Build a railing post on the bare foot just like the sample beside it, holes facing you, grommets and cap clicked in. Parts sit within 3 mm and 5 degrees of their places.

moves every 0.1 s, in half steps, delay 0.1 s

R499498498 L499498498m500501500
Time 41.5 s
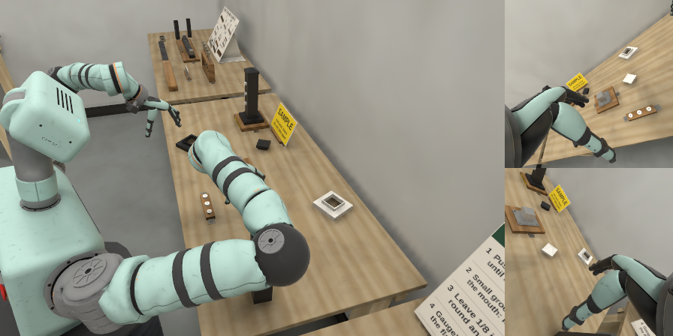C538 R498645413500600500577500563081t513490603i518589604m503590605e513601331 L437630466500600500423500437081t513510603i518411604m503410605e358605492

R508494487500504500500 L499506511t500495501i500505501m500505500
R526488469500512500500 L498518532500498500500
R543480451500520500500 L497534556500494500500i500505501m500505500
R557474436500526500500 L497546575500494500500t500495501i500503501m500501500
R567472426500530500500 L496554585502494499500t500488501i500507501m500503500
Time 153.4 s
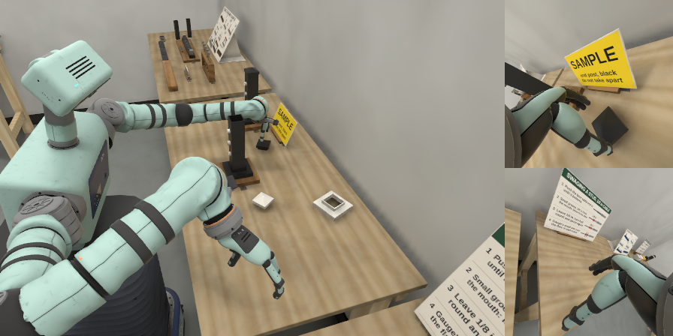C538 R505628341500600500584500445081t513490603i518589604m503590605e431600302 L516695561500600500478500403072t512503604i518419605m504418605e434656534

hold
hold
hold
L496518501
L496538501t500497500i500504500m500503500
L498540501500498500500t500491500i500510500m500508500
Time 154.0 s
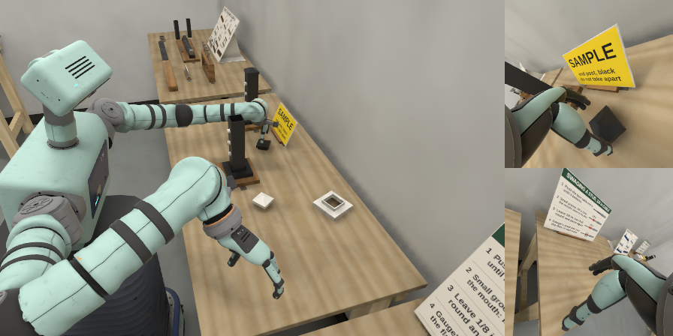C538 R505628341500600500584500445081t513490603i518589604m503590605e431600302 L515698561500600500478500402072t512503604i518419605m504418605e434657534

L497534499t500488500i500513500m500512500
L497518499t500489500i500506500m500511500
Lt500495500i500501500m500505500
Lt500494500i500505500m500501500
Lt501479498i499515499m500506499
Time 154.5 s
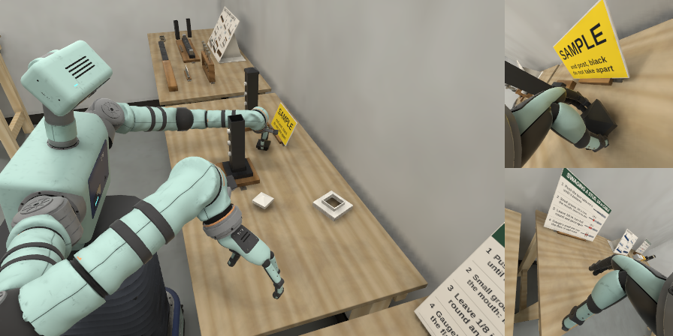C538 R505628341500600500584500445081t513490603i518589604m503590605e431600302 L515705561500600500479500402053t512494604i518428605m504429605e435659532

Lt503465492i499524496m500512497
Lt503460489i499527494m500514497
Lt504460489i500528494m500515497
Lt504460488
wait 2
L496476499500502500500
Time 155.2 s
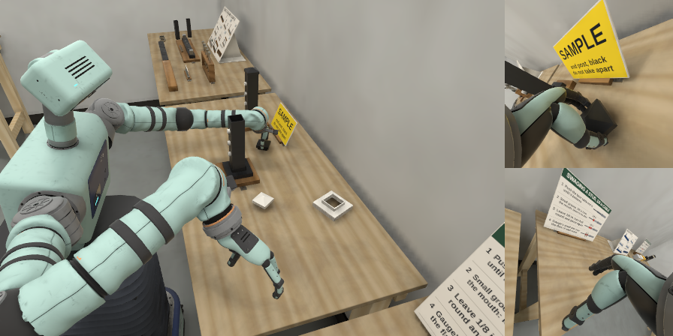C538 R505628341500600500584500445081t513490603i518589604m503590605e432600302 L515705561500600500479500402050t512492605i519430605m504429605e435659532

L494450496500506500500
L491426490500514500500
L488410483500520500500e483474526
L484402478500526500500e482468529
L484398476500528500500
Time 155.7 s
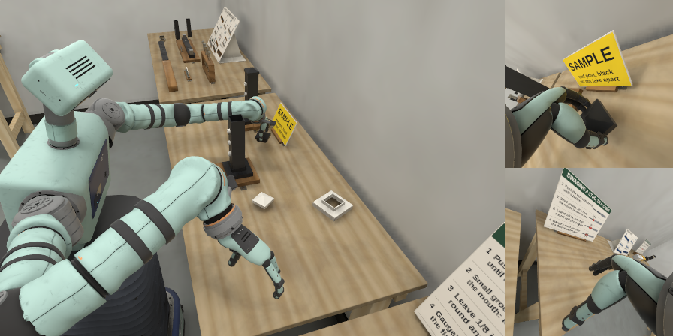C538 R505628341500600500584500445081t513490603i518589604m503590605e431600302 L514691559500600500469500405050t513492605i519430605m504429605e431656537

L486398475500530500500
L486398475498530501500
L486398475498530501500
L483398474500530500500
L482400470500530500500
